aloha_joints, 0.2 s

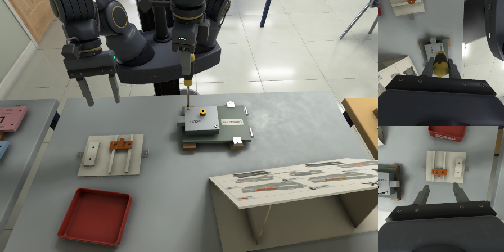R joints 38 4 46 118 140 -45 35, 430 -246 162, 38 -4 -93, -12 -99 0, 60. L joints -44 34 -13 75 -8 83 98, 449 -12 238, -1 -2 -100, -89 46 0, 33. Torso joints 422. Base. Camera 870 -126 582, -56 15 -82, 28 96 -2
[-0.776, 0.601, -0.227, 1.304, -0.142, 1.440, 1.707, 0.30, 0.659, 0.074, 0.794, 2.056, 2.451, -0.788, 0.608, 0.55, 0.422, 0.000, 0.000, 0.000]

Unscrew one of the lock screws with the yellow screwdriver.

[-0.702, 0.612, -0.112, 1.278, -0.196, 1.476, 1.223, 0.21, 0.659, 0.075, 0.794, 2.057, 2.450, -0.787, 0.609, 0.55, 0.422, 0.000, 0.000, 0.000]
